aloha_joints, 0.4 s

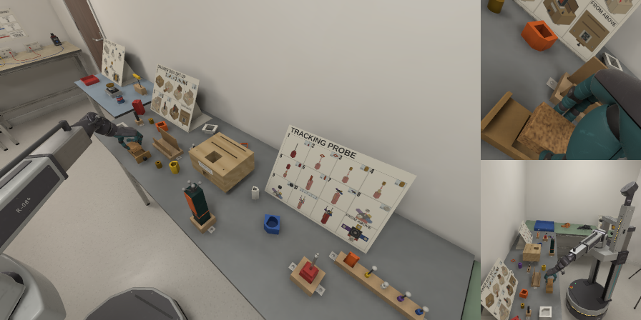R joints -28 84 167 -31 -61 58, 728 277 72, 0 0 -100, 94 -35 0, 41, tips 15 18 122, 23 74 123, 6 74 123, -8 29 65, -17 31 56. Torso joints 664. Base. Camera 202 -598 756, 63 33 -70, 41 -91 -6
[-0.484, 1.462, 0.167, -0.533, -1.063, 1.008, 0.44, 0.015, 0.018, 0.122, 0.023, 0.074, 0.123, 0.006, 0.074, 0.123, -0.008, 0.029, 0.065, -0.017, 0.031, 0.056, 0.664, 0.000, 0.000, 0.000]

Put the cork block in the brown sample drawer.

[-0.477, 1.450, 0.165, -0.530, -1.038, 1.005, 0.28, 0.017, 0.046, 0.114, 0.022, 0.058, 0.120, 0.006, 0.061, 0.119, -0.008, 0.029, 0.063, -0.016, 0.031, 0.057, 0.664, 0.000, 0.000, 0.000]
